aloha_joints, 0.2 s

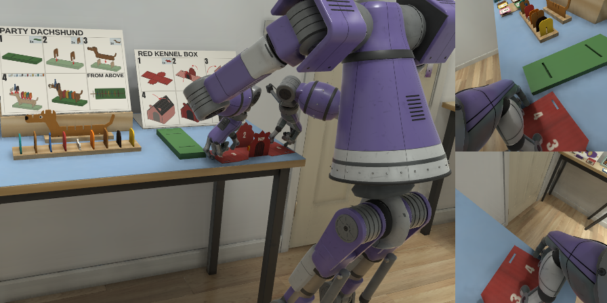R joints 39 15 -37 92 5 -103 123, 465 -126 17, 16 34 -93, 7 -94 -33, 39, tips 15 9 116, 14 84 116, 6 43 74, -10 40 66. L joints 59 29 -72 95 33 -96 152, 450 115 17, 17 -34 -93, -5 -94 33, 40, tips 15 -9 115, 15 -84 116, 6 -44 74, -10 -41 66. Torso joints 500. Base. Camera -802 951 578, 78 -53 -34, -53 -84 9
[1.036, 0.507, -1.256, 1.652, 0.575, -1.683, 2.661, 0.41, 0.015, -0.009, 0.115, 0.015, -0.084, 0.116, 0.006, -0.044, 0.074, -0.010, -0.041, 0.066, 0.676, 0.264, -0.646, 1.612, 0.088, -1.796, 2.155, 0.41, 0.015, 0.009, 0.116, 0.014, 0.084, 0.116, 0.006, 0.043, 0.074, -0.010, 0.040, 0.066, 0.500, 0.000, 0.000, 0.000]

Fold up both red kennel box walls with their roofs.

[1.035, 0.500, -1.255, 1.648, 0.575, -1.680, 2.662, 0.41, 0.015, -0.009, 0.116, 0.015, -0.084, 0.116, 0.006, -0.044, 0.075, -0.010, -0.040, 0.065, 0.678, 0.258, -0.645, 1.608, 0.089, -1.796, 2.156, 0.41, 0.015, 0.009, 0.116, 0.015, 0.084, 0.117, 0.006, 0.043, 0.075, -0.010, 0.040, 0.066, 0.500, 0.000, 0.000, 0.000]
